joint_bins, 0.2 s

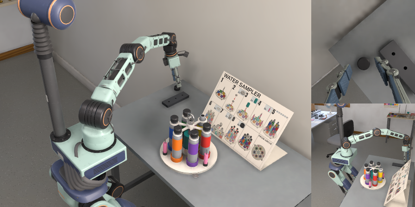R joints -29 68 -15 41 5 64 48, 711 254 61, 18 -9 -98, -43 -90 0, 60. Torso joints 293. Base. Camera -561 -1100 1264, 51 62 -59, 77 -64 0

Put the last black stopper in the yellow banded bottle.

128 129 128 128 128 127 128 111 128 128 128 128
